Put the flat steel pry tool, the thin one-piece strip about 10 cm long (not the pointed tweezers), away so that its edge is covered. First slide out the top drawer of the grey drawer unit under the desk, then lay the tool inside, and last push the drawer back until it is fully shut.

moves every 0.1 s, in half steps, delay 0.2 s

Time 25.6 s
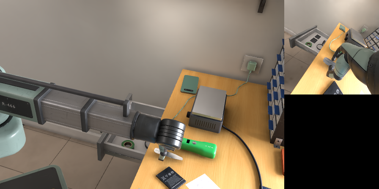C536 R528687423492600504533499594009t518529607i518563608m506544564r490542557e503637401

R494476502
R498494502500502500500
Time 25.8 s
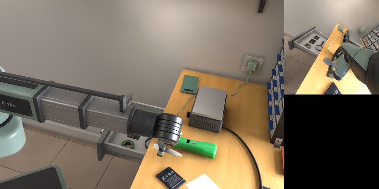C536 R527682423492600504536499593009t518529607i518563608m506544564r490543557e500633402

hold
hold
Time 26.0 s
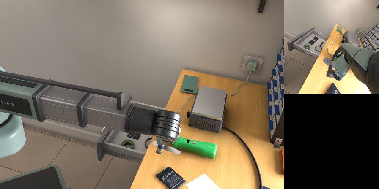C536 R526681423492600505537498593010t518529607i518563608m506544563r490543556e500632402

R491496524500508500500
R481492551500516500500
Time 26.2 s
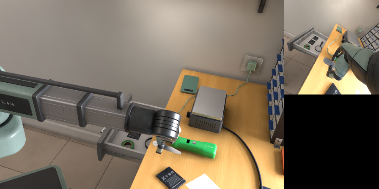C536 R526681423492600504537499593010t518529607i518563608m506544563r490543556e500632402

R466488584500526500500
R457488604500532500500
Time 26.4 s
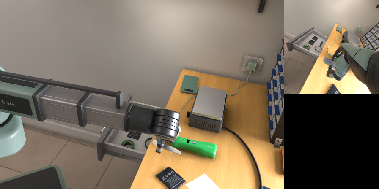C536 R525681427492600505541499591010t518529607i518563608m506544563r490543556e497632405

R454492619500538500500
R457498626500540500500
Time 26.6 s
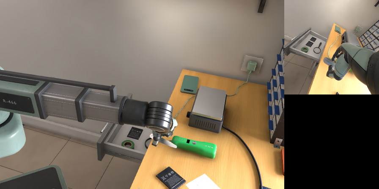C536 R522680435493600505549499587010t518529607i518563608m506544563r490543556e491631413

R465508628500542500500
R471516630502542500500
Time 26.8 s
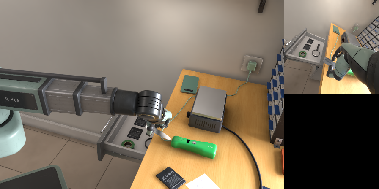C536 R518680449493600506562500579010t518529607i518563608m506544563r490543556e484631423

R479528629502544500500
R487538627502544498500
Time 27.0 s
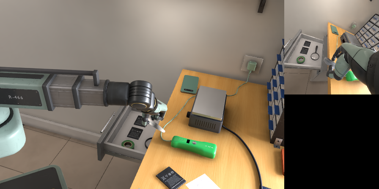C536 R516681458494600506569500572010t518529607i518563608m506544563r490543556e478632434

R494548624500544498500
R502556622500542498500
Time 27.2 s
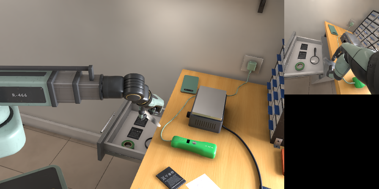C536 R515684469494600507578500562010t518529607i518563608m506544563r490543556e473634444

R510566618500540500500
R516572613500540500500
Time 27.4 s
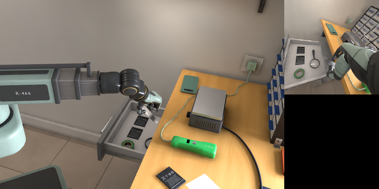C536 R515688479496600508586500552010t518529607i518563608m506544563r490543556e471638455

R522576609500540500500
R524578609500540498500
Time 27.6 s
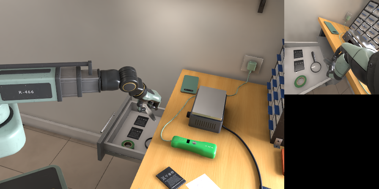C536 R516695489496600508591500541010t518529607i518563608m506544563r490543556e470643465

R524578609502540498500
R522578609502540498500
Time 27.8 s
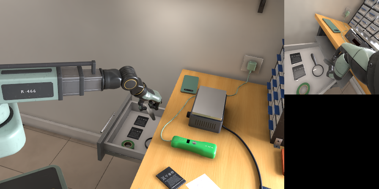C536 R518701499497600508596500530010t518529607i518563608m506544563r490543556e471648475

R522578607500540500500
R522578607500540500500
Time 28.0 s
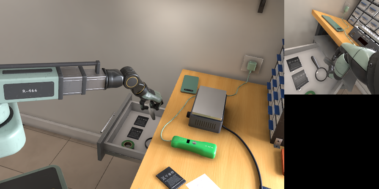C536 R521708508499600509598500518010t518529607i518563608m506544563r490543556e472654485

R521582603500538500500
R521588599500538500500
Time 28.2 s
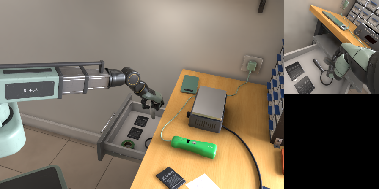C536 R523715518500600509600500506010t518529607i518563608m506544563r490543556e474660496

R521594591500534500500
R518602581500532500500
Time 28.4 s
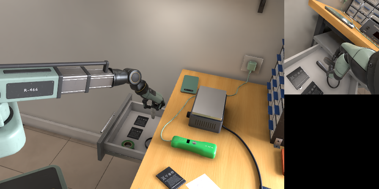C536 R525723526501600508600500495010t518529607i518563608m506544563r490543556e476667506

R516608567500528500500
R513608555502524500500
